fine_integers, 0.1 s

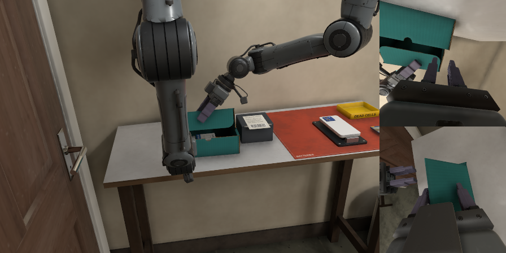R 315 135 137, -3 65 -76, 99 -9 -11, 67. L 220 223 107, 98 -8 -18, 8 100 -1, 28. Base. Camera -668 272 565, 90 -9 -43, -13 -99 -7
31477,13540,13709,-18945,-16661,-5888,6666,21972,22276,10672,569,17495,-660,2795,0,0,0

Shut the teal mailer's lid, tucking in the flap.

30528,13603,12422,-19156,-17525,-7141,6598,22053,22288,10665,569,17481,-658,2795,-6,-15,-1
